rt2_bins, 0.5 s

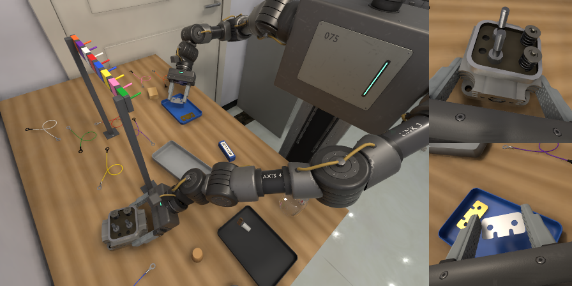R 304 -495 55, 70 43 -57, 52 -85 0, 54. L 719 -193 29, 73 -41 -54, -49 -87 0, 94. Base. Camera 753 79 622, -51 -40 -76, -67 74 6

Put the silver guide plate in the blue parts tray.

0 127 127 119 127 129 129 151 128 128 128 128 128 128 65 128 128 128
